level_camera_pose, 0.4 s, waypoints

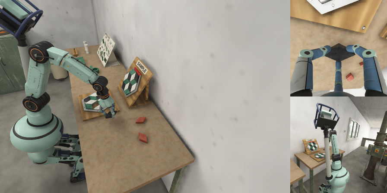R -216 802 787, 13 99 0, 98 -13 13, 48, tips 0 -31 146, 28 15 146, -29 16 147. Base. Camera 871, 2 63 77, 100 -3 0
R446700447513599500598487513048t500500500i500500500m500500500 B500500500

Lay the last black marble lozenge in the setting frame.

R427698463522598501583481552034t500509497i485495495m516492494
